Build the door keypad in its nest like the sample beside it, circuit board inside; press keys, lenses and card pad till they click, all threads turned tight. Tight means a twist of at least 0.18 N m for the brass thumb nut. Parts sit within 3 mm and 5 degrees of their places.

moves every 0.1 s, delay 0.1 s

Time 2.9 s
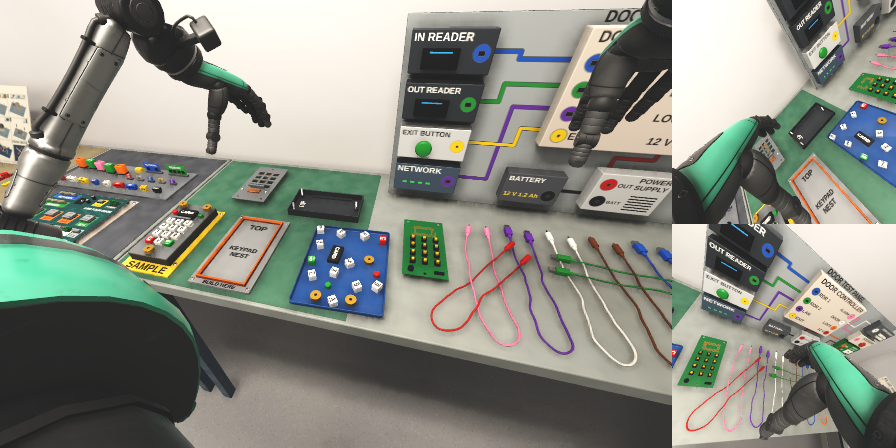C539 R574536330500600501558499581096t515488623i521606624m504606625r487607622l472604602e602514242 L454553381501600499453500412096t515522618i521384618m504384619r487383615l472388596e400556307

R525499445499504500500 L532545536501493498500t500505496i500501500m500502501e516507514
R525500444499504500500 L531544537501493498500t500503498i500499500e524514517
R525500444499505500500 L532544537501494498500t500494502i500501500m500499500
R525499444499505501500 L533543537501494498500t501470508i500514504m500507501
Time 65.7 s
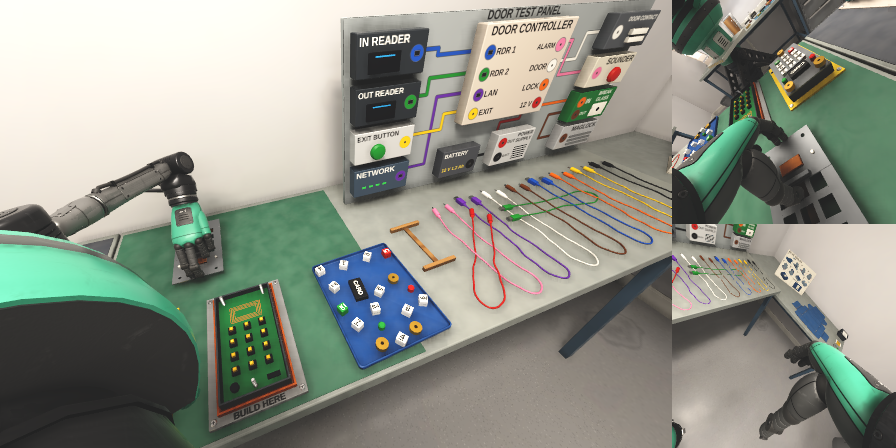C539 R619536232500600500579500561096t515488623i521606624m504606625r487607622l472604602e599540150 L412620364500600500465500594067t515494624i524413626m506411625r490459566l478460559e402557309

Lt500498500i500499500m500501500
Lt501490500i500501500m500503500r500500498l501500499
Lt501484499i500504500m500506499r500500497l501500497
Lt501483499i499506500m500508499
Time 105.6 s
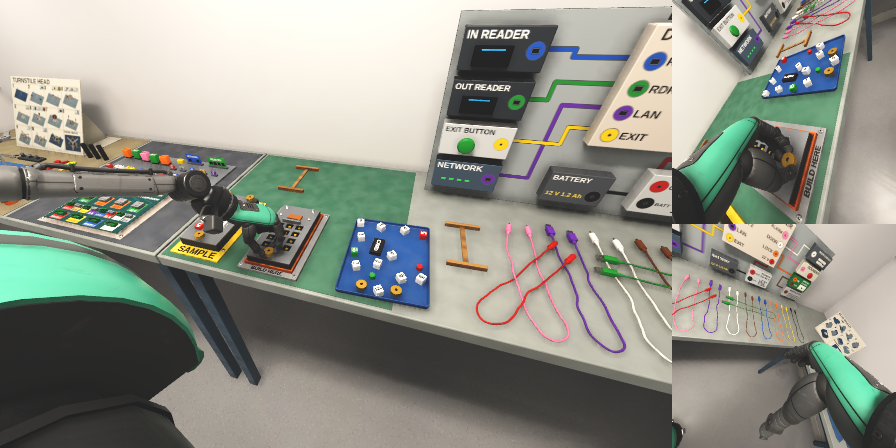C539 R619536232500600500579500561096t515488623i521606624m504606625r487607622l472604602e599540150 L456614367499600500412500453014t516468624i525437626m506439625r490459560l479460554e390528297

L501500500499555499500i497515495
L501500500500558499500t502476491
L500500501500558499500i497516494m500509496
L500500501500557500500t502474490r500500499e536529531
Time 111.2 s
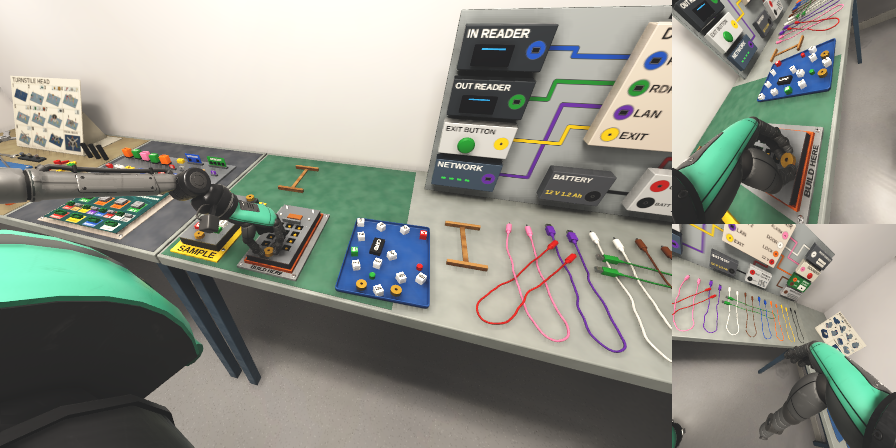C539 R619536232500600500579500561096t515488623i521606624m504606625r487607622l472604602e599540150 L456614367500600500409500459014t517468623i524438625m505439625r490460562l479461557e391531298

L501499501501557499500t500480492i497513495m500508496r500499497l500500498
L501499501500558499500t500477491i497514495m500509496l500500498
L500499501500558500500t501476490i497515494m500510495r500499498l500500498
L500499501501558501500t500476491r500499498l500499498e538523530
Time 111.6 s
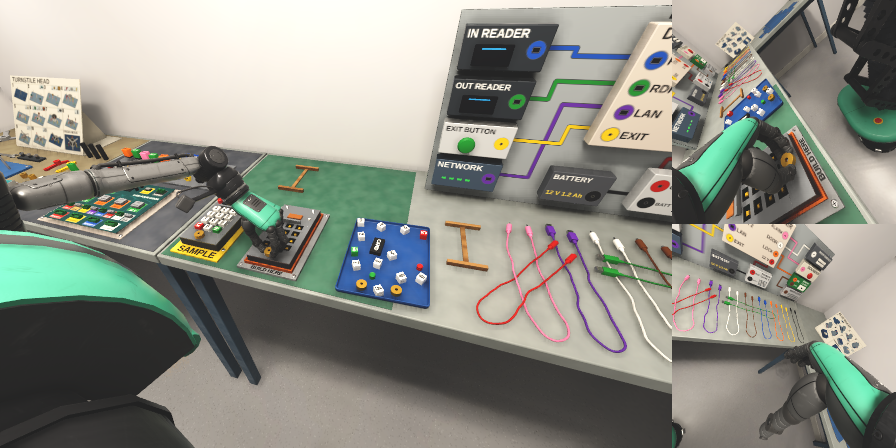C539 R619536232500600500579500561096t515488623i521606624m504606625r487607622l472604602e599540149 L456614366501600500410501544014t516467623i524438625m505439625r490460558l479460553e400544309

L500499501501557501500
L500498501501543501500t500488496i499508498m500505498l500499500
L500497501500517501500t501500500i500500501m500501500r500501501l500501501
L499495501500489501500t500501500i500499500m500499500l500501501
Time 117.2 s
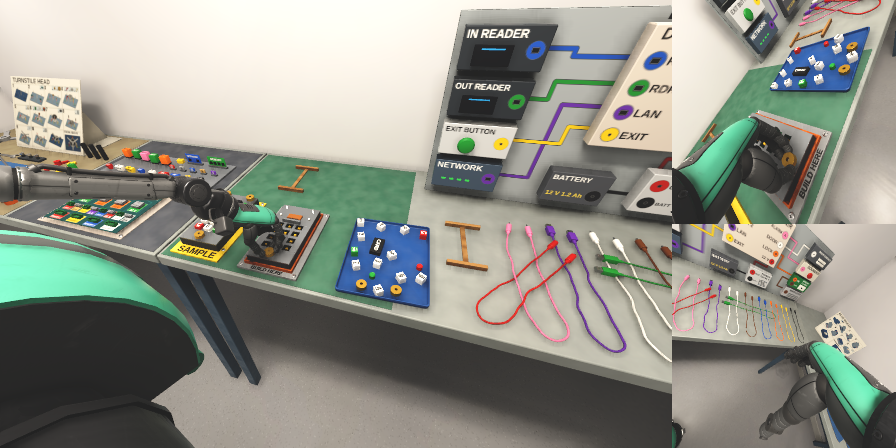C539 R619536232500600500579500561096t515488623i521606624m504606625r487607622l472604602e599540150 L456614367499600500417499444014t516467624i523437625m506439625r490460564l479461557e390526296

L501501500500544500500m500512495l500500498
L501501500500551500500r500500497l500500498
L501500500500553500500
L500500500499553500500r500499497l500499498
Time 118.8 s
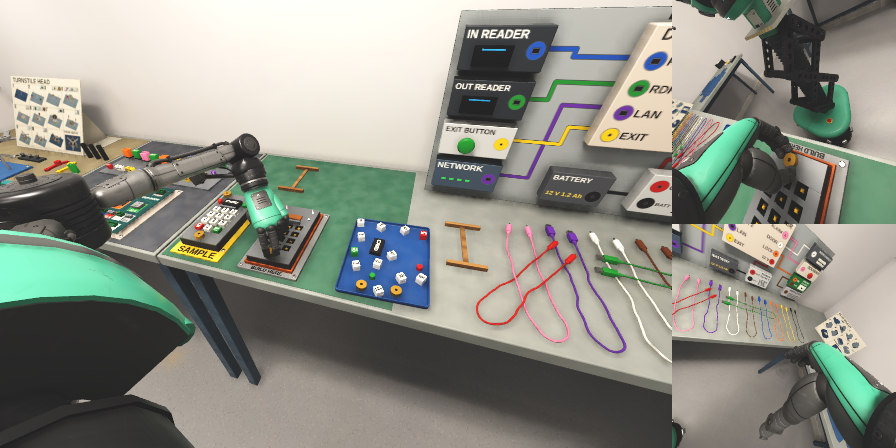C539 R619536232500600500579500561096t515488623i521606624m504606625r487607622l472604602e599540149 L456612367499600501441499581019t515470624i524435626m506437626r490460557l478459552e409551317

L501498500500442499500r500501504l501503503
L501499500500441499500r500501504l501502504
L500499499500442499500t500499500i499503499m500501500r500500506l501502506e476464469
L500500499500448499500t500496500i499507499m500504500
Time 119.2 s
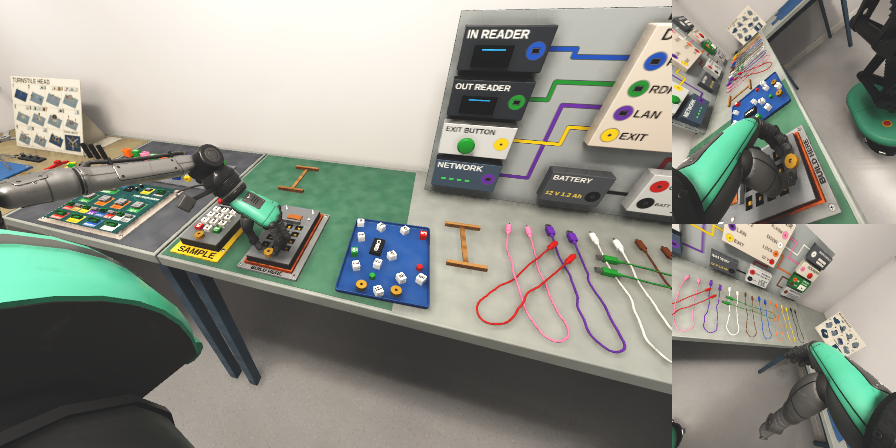C539 R619536232500600500579500561096t515488623i521606624m504606625r487607622l472604602e599540149 L456612367498600500401499512028t515474624i524431626m506432625r490460561l479461555e395538304

L500502499500457499500i500506500l500500503
L500504499500462500500t500497500m500504500e499473492
L500504500501467500500t500497500m500504500e504470498
L501504500501475499500i499500500m500504501e507474502
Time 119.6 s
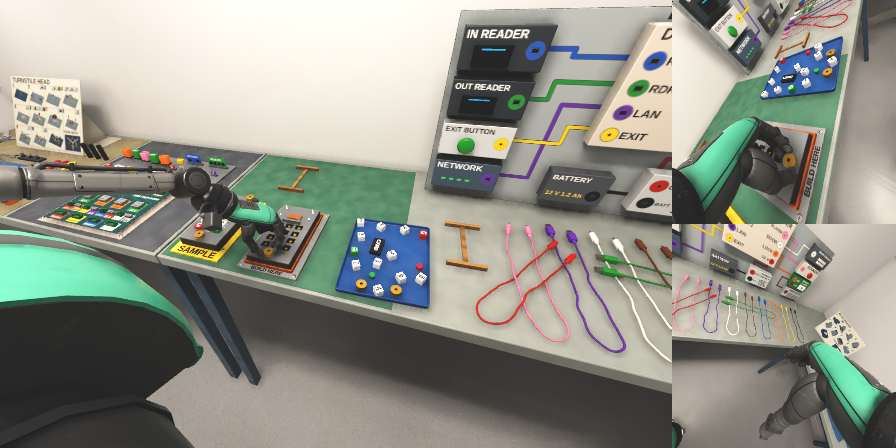C539 R619536232500600500579500561096t515488623i521606624m504606625r487607622l472604602e599540150 L456613367499600499414498448019t515470624i524437626m506436625r490460566l479461560e390526297

L501502500500483499500t500497500m500499500
L501501499t501493498i499506498m500503498r500500499l500500499
Lt502484495i499511497m500507496r500500497l501500497
L500500500t502482493i499512496m500509496
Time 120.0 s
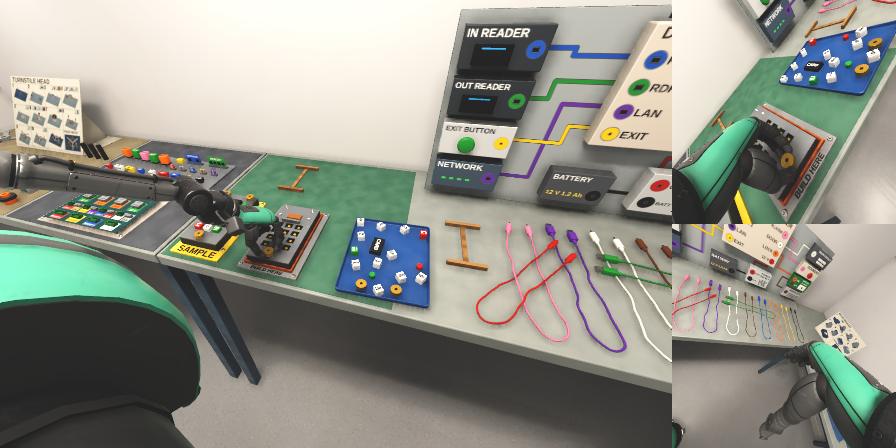C539 R619536232500600500579500561096t515488623i521606624m504606625r487607622l472604602e599540150 L456614367499600500431499428018t515469624i524436626m506437625r490460566l479461560e393519297

Lt502482494r500500497
L500499500500504500500r500500497l501500497
L499499501500512500500m499508497e495514498
L499500501500520500500r500500497
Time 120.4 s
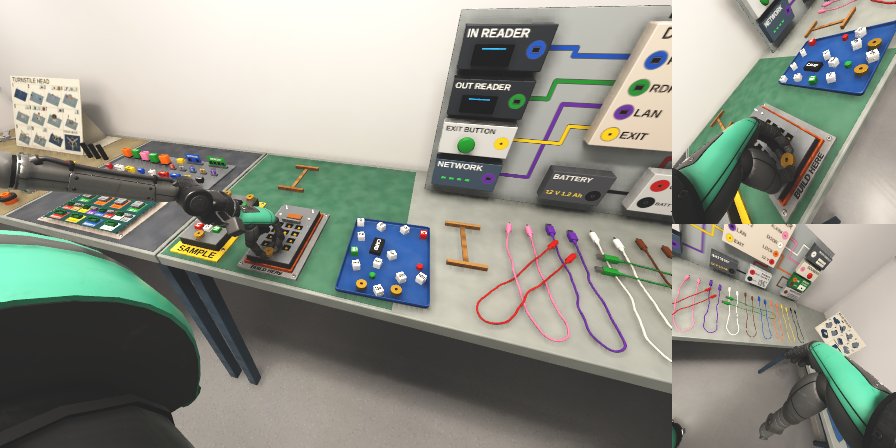C539 R619536232500600500579500561096t515488623i521606624m504606625r487607622l472604602e599540150 L456614366500600500429499429015t515468624i525438625m506439624r490460562l479461556e392519297

L500499500500523499500r500500497l500500498e494523498
L501499500500524499500
L501500501501531500500
L500499501501543500500r499499498l500499498
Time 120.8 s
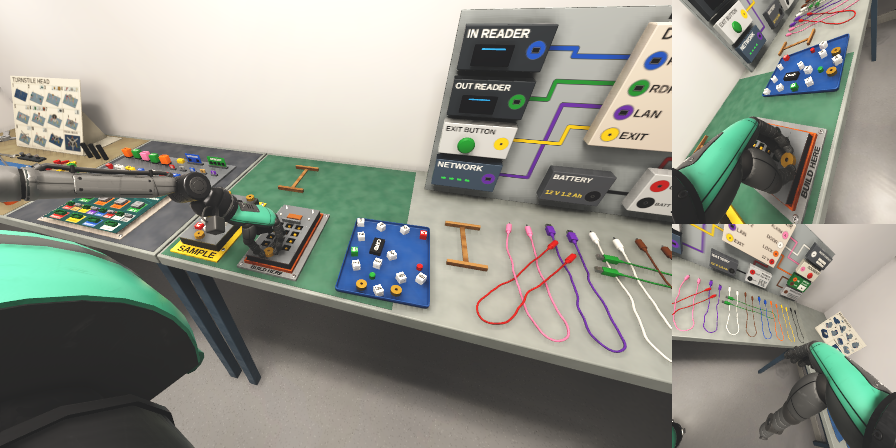C539 R619536232500600500579500561096t515488623i521606624m504606625r487607622l472604602e599540150 L456614367500600499411500454014t516468624i525439625m505439624r491460559l479461553e390528297

L500499501501552500500t501481494i497511497
L501499501500556500500t501478492i497512496m500509496
L500499501500557500500t502476490i497514495m500511495r500498499l500499499
L500499501501558500500t502475490i497515495e535530533
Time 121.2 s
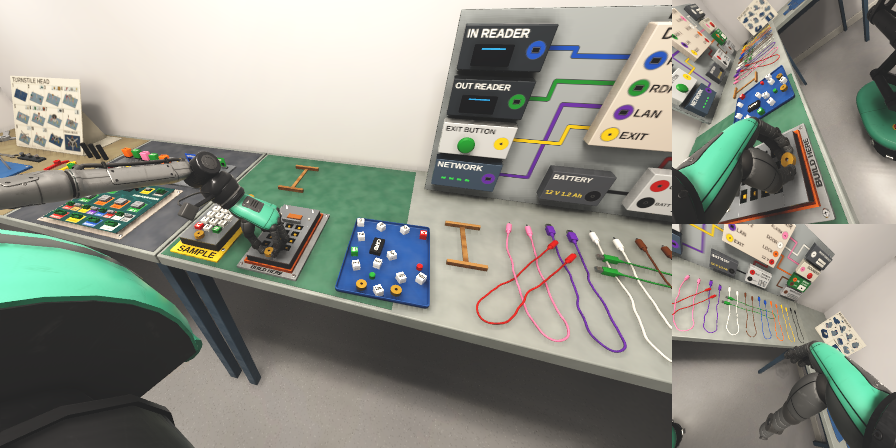C539 R619536232500600500579500561096t515488623i521606624m504606625r487607622l472604602e599540150 L456614367500600500403500522014t516468624i524438625m505439625r490460557l479460552e396540306

L500499501501558500500
L500499501501558501500t501476490r500499499l500499500
L500499501500545501500t500486495i499509497m500506497
L500497501500520501500t500499500i500501500m500501500r500501500l500501500
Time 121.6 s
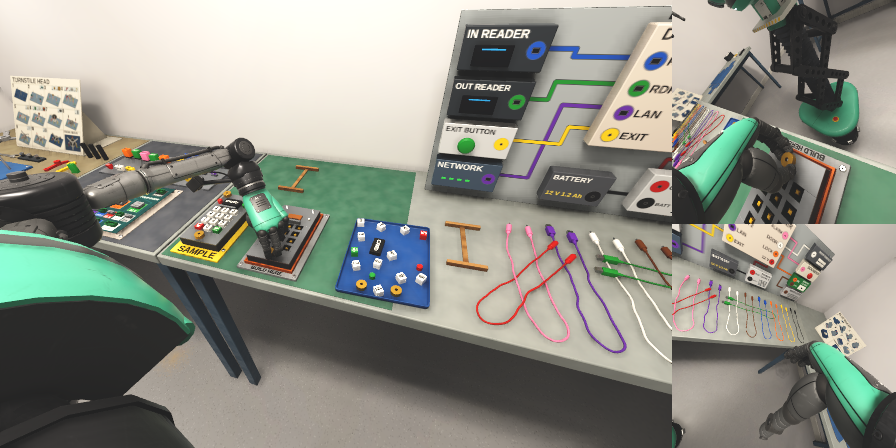C539 R619536232500600500579500561096t515488623i521606624m504606625r487607622l472604602e599540149 L456614367501600500452500588013t516467624i524438626m505439625r490458556l478459551e411551318

L499496500500492501500t500501500i500499500m500499500r500501500l500501500
L498494500500467501500t499502500i499499500m500498500
L499493499500453501500t500502499i499499499m500498499
L499495499500449501500t500502500i500498500m500497500
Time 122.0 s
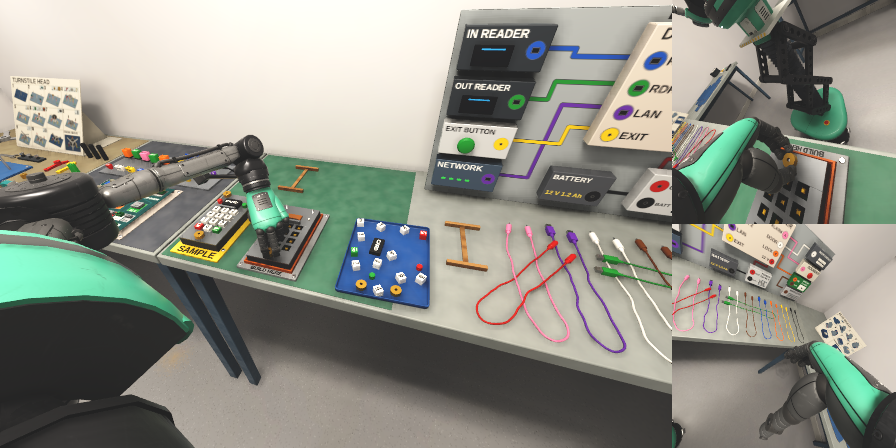C539 R619536232500600500579500561096t515488623i521606624m504606625r487607622l472604602e599540149 L456613367500600500449500586017t516469624i525435626m505438625r490459556l478459551e410551318

L499499499500448501500t500504500i500495499m500496500r500501502l500500502
L499500500500447500500t499504501i500496500m501496501r500501506l501501503
L499500499500447500500r500500505l501501507
L499501499500448500500r500500504l501501505
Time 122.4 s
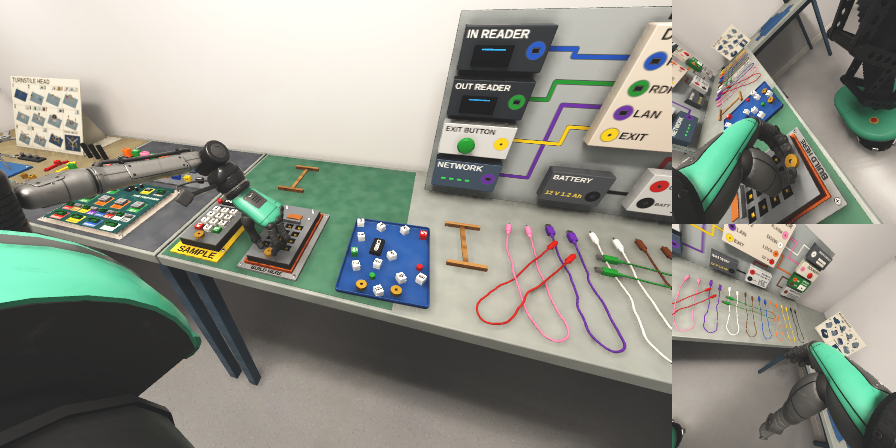C539 R619536232500600500579500561096t515488623i521606624m504606625r487607622l472604602e599540150 L456612367499600500404499528024t516472624i524432625m505434625r490459558l478460553e397541307

L500502499500451500500t499495500i500505500m501505500r500500505l500500505e485474476
L499504499500459500500l500500503
L499505499501465500500i500506500m500505500
L499506499500469500500t500496500i500506500m500505500
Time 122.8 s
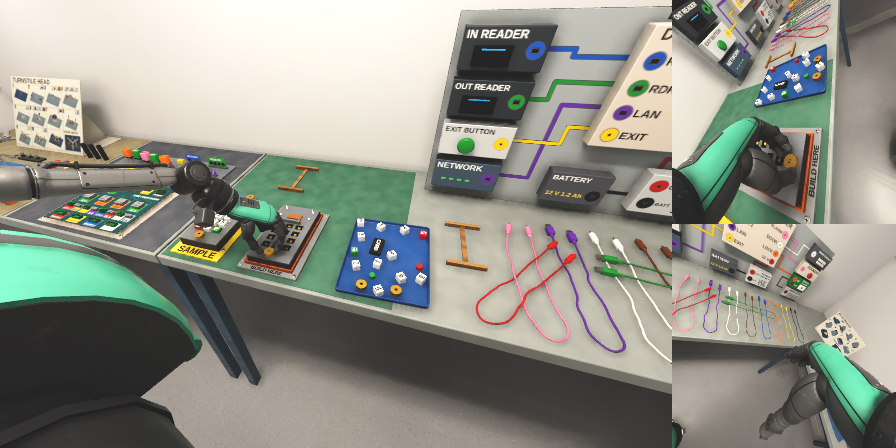C539 R619536232500600500579500561096t515488623i521606624m504606625r487607622l472604602e599540150 L456612367499600499408499461020t515470624i524435626m506436625r490460565l478461559e390530297

L500504499500474500500i500501500m500501500e502482498
L501503499500484500500t501494498i499504498m500504498l500500499e503487501
L500502499500502500500t503483494i498509497m499508496r500500497l501500497
L500501500500517500500t505473489i497514495m499513494
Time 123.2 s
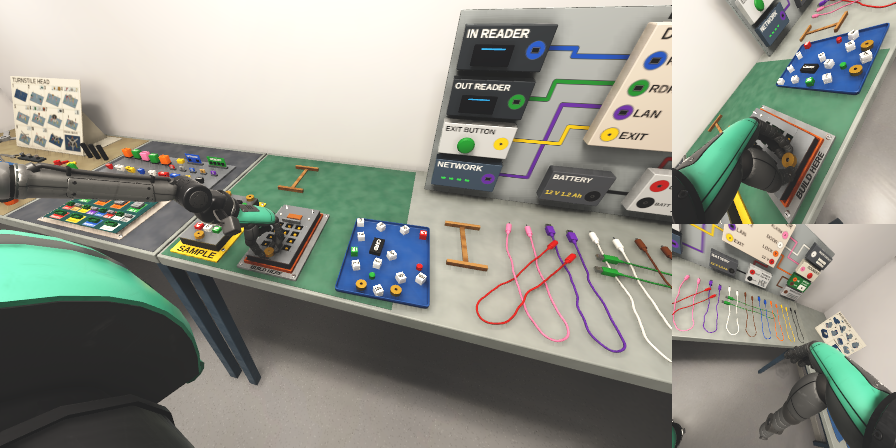C539 R619536232500600500579500561096t515488623i521606624m504606625r487607622l472604602e599540150 L456614367499600500428500431017t514469625i524437626m506437626r490460566l478461560e390523296

L500501501500525500500m499513494
L500501500500527499500t504474490i498515495r500500497l501500498
L500500500500534499500t503474490l500500498
L501500500500545500500r500500497l500500498
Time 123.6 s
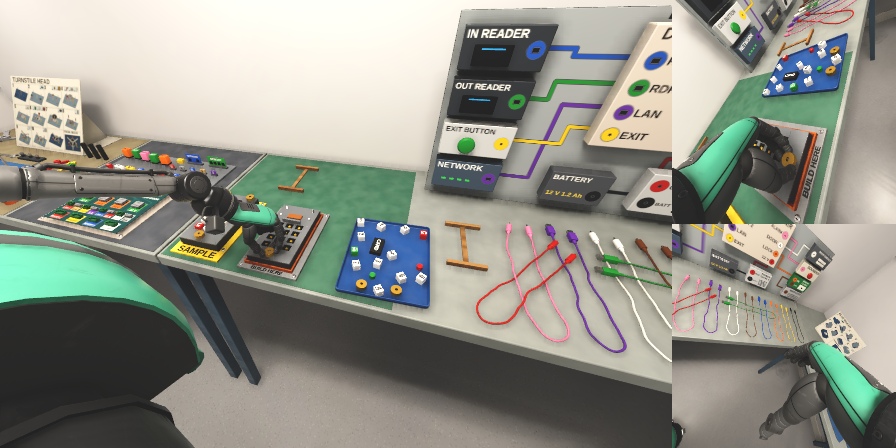C539 R619536232500600500579500561096t515488623i521606624m504606625r487607622l472604602e599540150 L456614367500600500410500456014t516467624i524437625m505440625r490460562l479461557e390528297

L501500500500554500500i497515495r500500497l500500498
L501500501501557500500
L500500500501558500500t502474489m500511495r500499497l500499498e530533532
L500500500500558500500
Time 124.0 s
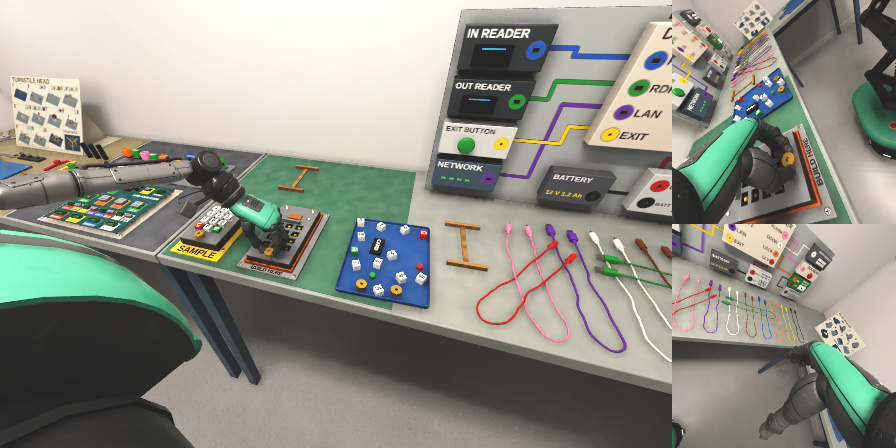C539 R619536232500600500579500561096t515488623i521606624m504606625r487607622l472604602e599540149 L456614367500600500404500526014t516467624i524437625m505440624r491460559l479461554e397541306

L500500501500558501500
L499500501501557501500t502476490r499499499l500500499e537516526
L499499501501540501500t501488496i499507498m500505498
L499498501500514501500t500501500i500501500m500501500r500500501l500500501
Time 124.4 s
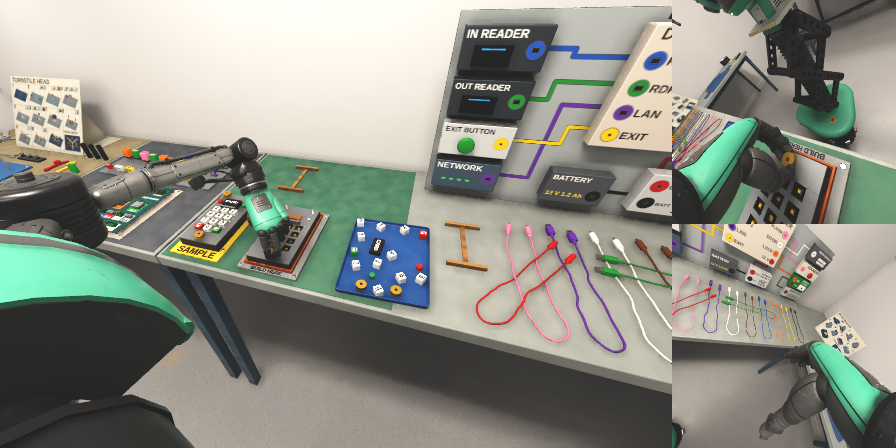C539 R619536232500600500579500561096t515488623i521606624m504606625r487607622l472604602e599540149 L456614367501600500455500589014t515467624i524437626m506440625r490459557l479460552e412551319

L499496500500486501500t500501500i500499500m500499500r501501501l500500501
L498493500500464501500t500501500i500499500m500499500
L498492500500451500500t500501500i500498500m500498500
L499496499500447500500t500503500i500496500m500497500
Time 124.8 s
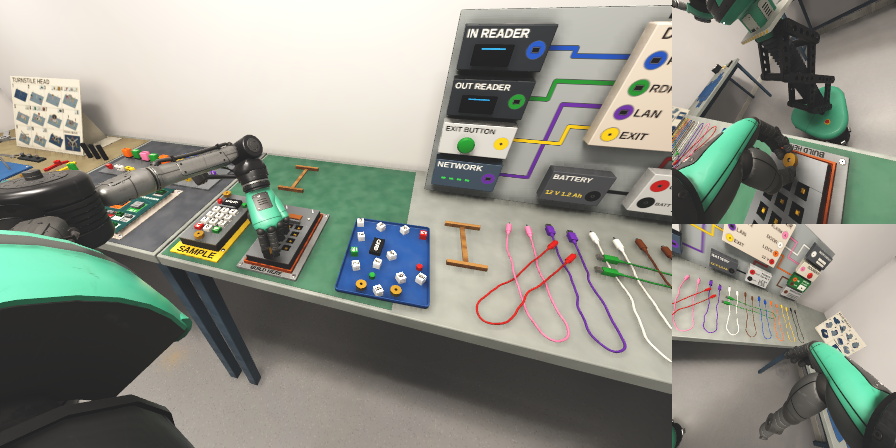C539 R619536232500600500579500561096t515488623i521606624m504606625r487607622l472604602e599540149 L456613367499600500447500585018t515469624i524436626m506437625r491459558l478460553e410550318

L500499499500447500500t500505500m500495499r499501502l501501502
L500499499500448500500m500496500r500502503l501502503
L500499500500448500500r499500505l501502503
L500500500500447500500t500500501i500502500r500500504l500500505
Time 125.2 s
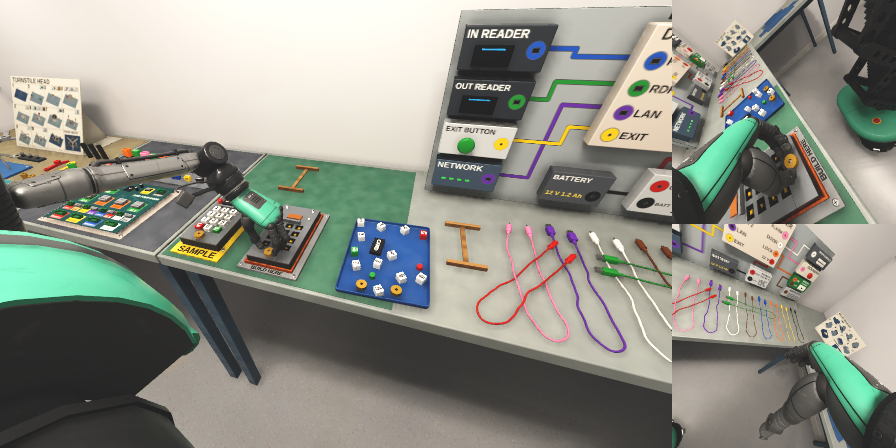C539 R619536232500600500579500561096t515488623i521606624m504606625r487607622l472604602e599540150 L456612367499600500406499534025t515473624i524432626m506434625r491460559l479460554e396540306

L500501499500451499500t500496500i500507499m501505500r499499505e484474474
L500503499500459499500
L500504500501464500500t500495500i500506500m500505500
L500505499500470500500t500496500i500504500m500505500r500500501
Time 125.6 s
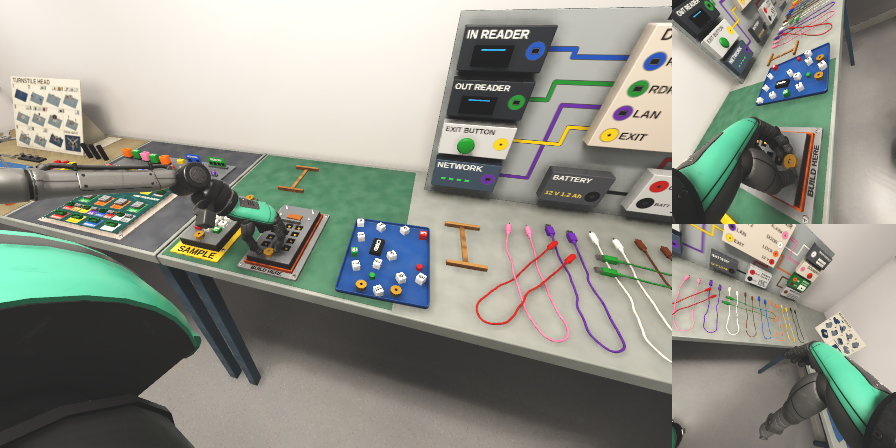C539 R619536232500600500579500561096t515488623i521606624m504606625r487607622l472604602e599540150 L456612367499600499407499464022t515472624i524436625m506435625r490460565l479461559e390530297

L501504499500476500500t500501500i499500500m500501500e502484499
L500503500500489500500t501490497i498504498m500505497r500500499l500500499
L499502500500508500500t503480493i498509497m499510495r500500497l501500497
L499501500500521500500t503473489i498513495m499514493
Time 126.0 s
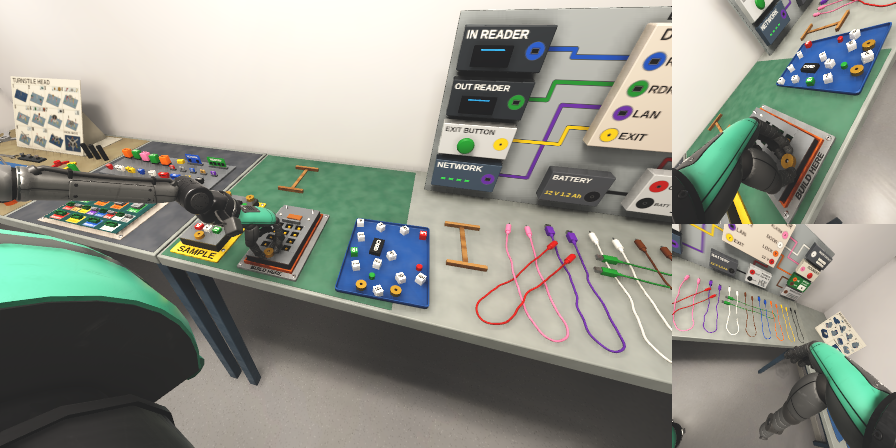C539 R619536232500600500579500561096t515488623i521606624m504606625r487607622l472604602e599540150 L456614367499600500428499431017t515470624i524438625m506437626r490460566l478461559e390524296

L500500501500525499500m499513494r500500497
L500500501500529499500t501475490i498513495m500514494r500500497l501499497
L500500501500539500500
L500500501501550500500r500500497
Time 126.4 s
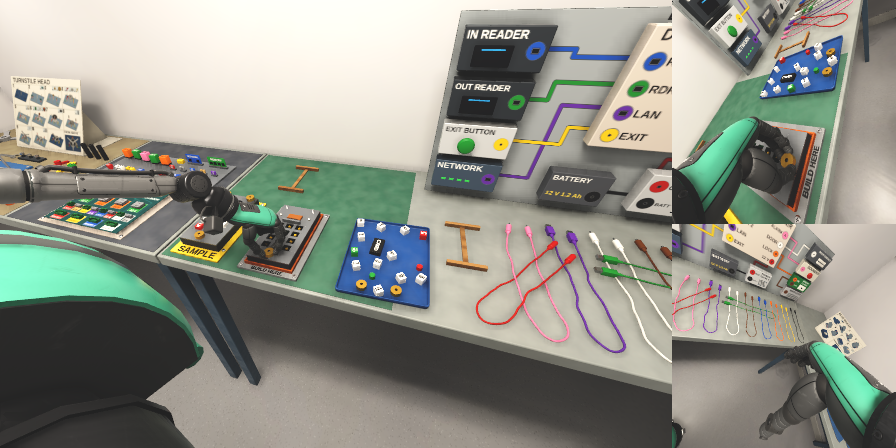C539 R619536232500600500579500561096t515488623i521606624m504606625r487607622l472604602e599540150 L456614367500600500408499460014t517468624i524439625m506438625r490460562l479461556e391530298

L500500501501556499500t500475490r500499497l500500498
L500499501500557499500
L500499501500557500500r500499497l500500498
L500500501501558500500
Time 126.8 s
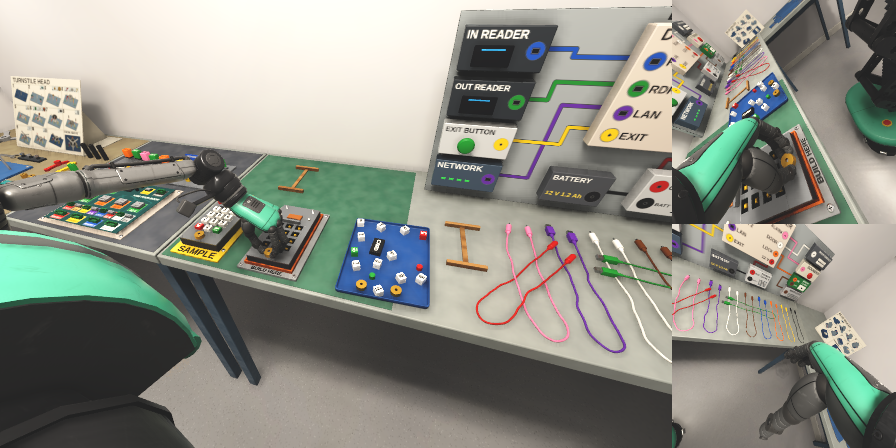C539 R619536232500600500579500561096t515488623i521606624m504606625r487607622l472604602e599540150 L456614367500600500406500534014t516468624i524439625m507438625r490459559l479460553e398542308

L500500502501558501500e539521529
L500499502500553501500t500481493i498509497m499511496r500499499l500499499
L500498502500530501500t500493498i499503499m499504499r500499500l500499500
L500497501500503501500t500501500i500499500m500499500r500500501l500500501
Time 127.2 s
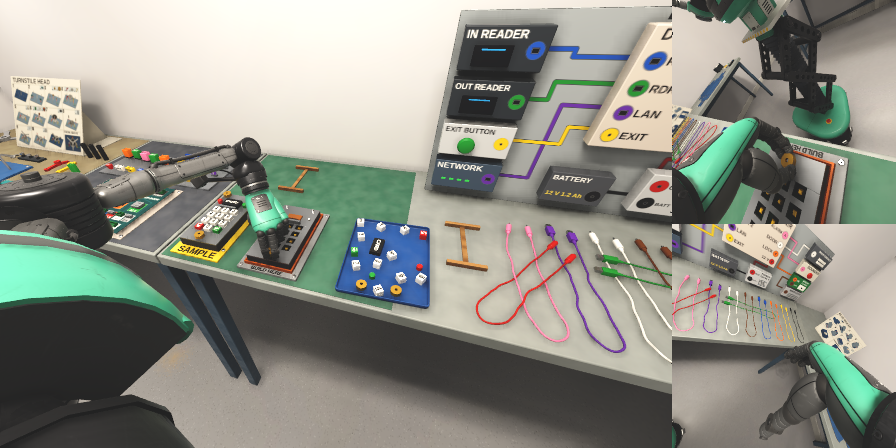C539 R619536232500600500579500561096t515488623i521606624m504606625r487607622l472604602e599540150 L456614367501600500461500592014t516468624i524439625m507438625r490459557l479460552e413552319

L499494501501479501500i500499500
L499492500500463501500t499496500i499502500m500504499r500501509l501502508
L499497500500456501500t500485496i498508498m499509497r500501506l501501505
L500504500500456501500t501484496i498508498m499509497r500500502l500500502
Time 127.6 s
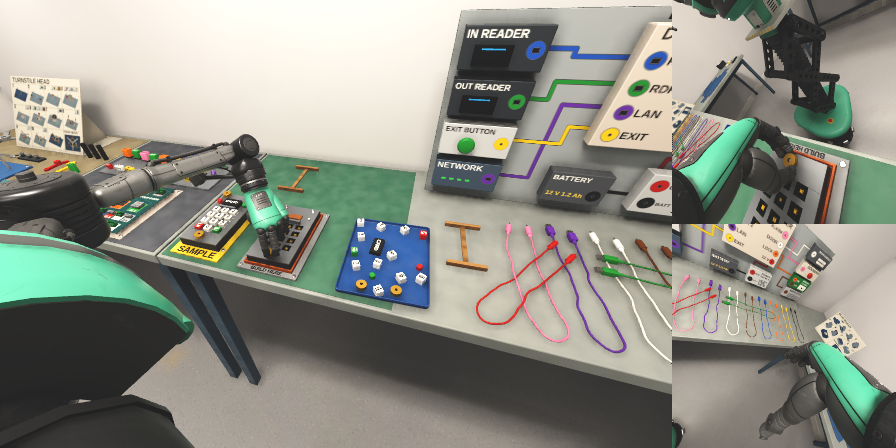C539 R619536232500600500579500561096t515488623i521606624m504606625r487607622l472604602e599540150 L456612367500600500443500582016t516468624i524437625m507437625r490459559l479460554e409550317

L499506500500464500500t501487496i499506498m499507497
L499507500500475500500t501488496i499505498m499507497r500500497l500500498
L499507500499487500500t502487495i499505498r500499497l501499498
Lt502486494m500508496l501499498
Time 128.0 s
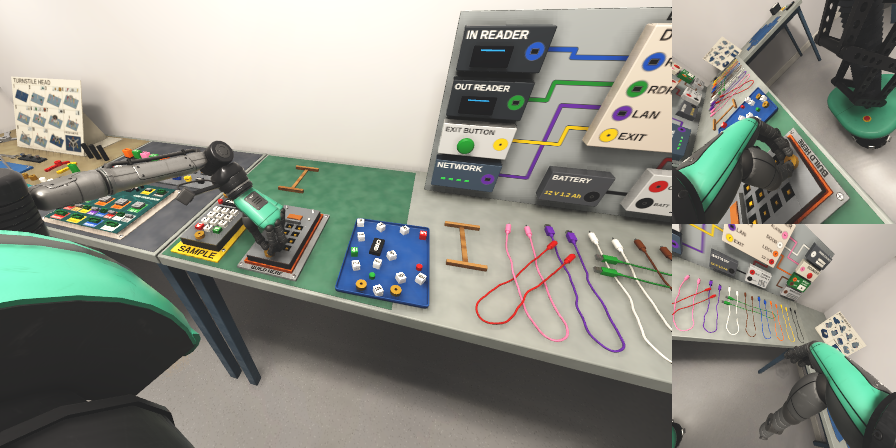C539 R619536232500600500579500561096t515488623i521606624m504606625r487607622l472604602e599540150 L456613367500600500410500544006t515462623i523442624m506440625r490459561l478460556e400544310

L500507500500499500500t503485494i499506498l500499498
Lt502484494i499507498m500509496r499499498l500499498
Lt502483493
L499507500500503501500t502482492i499507497m499510495
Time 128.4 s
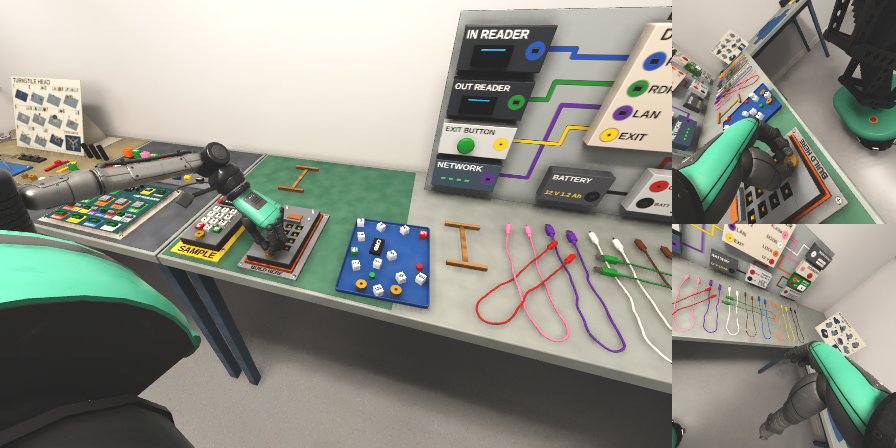C539 R619536232500600500579500561096t515488623i521606624m504606625r487607622l472604602e599540150 L456612367500600500408500540006t515462623i523442624m506440625r490458559l479459553e399543309

L499507500500520501500
L499507501500539501500t503480491i499508497m500511495r500499499l500500499
L499507501500549501500e534520527
L499507501500547501500t502480491r500499499l500500499
